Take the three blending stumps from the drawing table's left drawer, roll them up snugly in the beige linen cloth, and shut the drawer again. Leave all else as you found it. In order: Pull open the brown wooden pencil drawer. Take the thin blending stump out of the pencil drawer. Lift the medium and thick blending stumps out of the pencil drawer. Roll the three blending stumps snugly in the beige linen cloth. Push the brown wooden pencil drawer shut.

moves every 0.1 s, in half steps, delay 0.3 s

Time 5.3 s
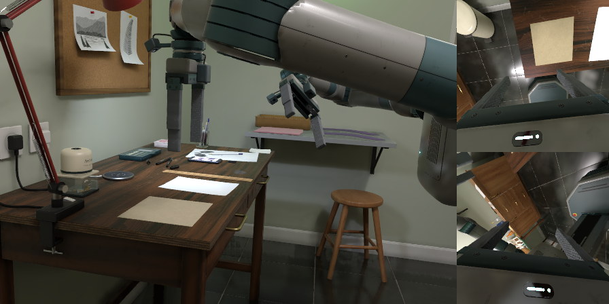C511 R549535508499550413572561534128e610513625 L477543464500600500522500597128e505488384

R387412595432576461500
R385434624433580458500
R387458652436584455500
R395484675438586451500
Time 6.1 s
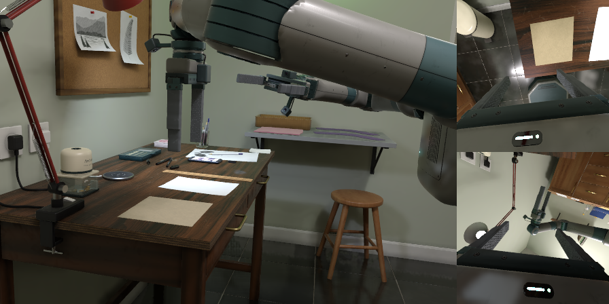C511 R516508534433496426573510433128e635516628 L478543464500600500522500597128e505488384

R438580610418562432500
R443590574416556431500
R454600545415552429500
R470608525421552428500
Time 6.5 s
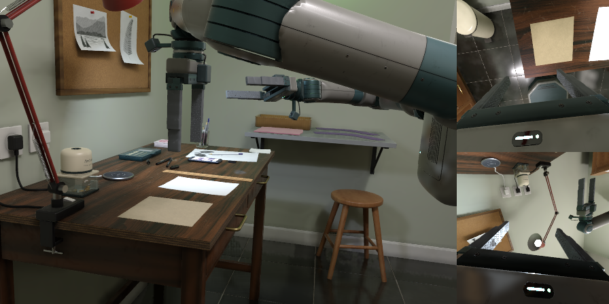C511 R503515563407502462534461414128e641515627 L478543464500600500522500597128e505488384

R491614513429550427500e422496498
R511616504441548428500
R530612498450544428500
R546606490459542429500e433486493
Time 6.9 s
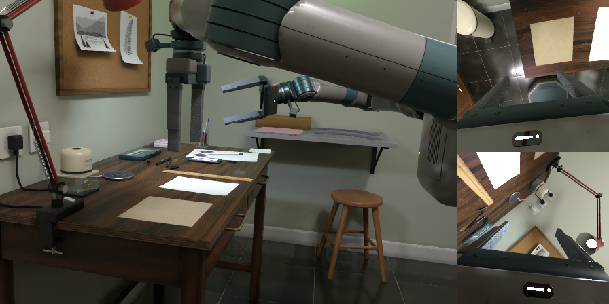C511 R494530574405528484486420441128e631516627 L477543464500600500522500597128e505488384

R560594486465540428500e431482489
R571582481473536431500e436480490
R580568479478532433500e440480490
R586556476485530437500e444480488 Le499502503
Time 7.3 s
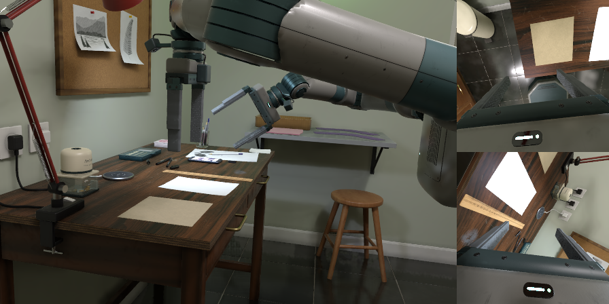C511 R497550575421561493442422477128e621515627 L477543464500600500522500597128e505488384

R587542478489526441500e448480486
R585530479492524444500e453480488
R582518483497520449500e457478489
R578510484498518452500
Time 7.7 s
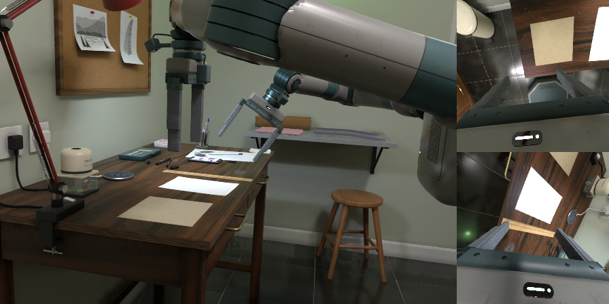C511 R509562572448585496414448501128e612512625 L477543464500600500522500597128e505488384

R571502487501514458500
R563496489501512464500
R555494490502510471500
R545492493502508475500
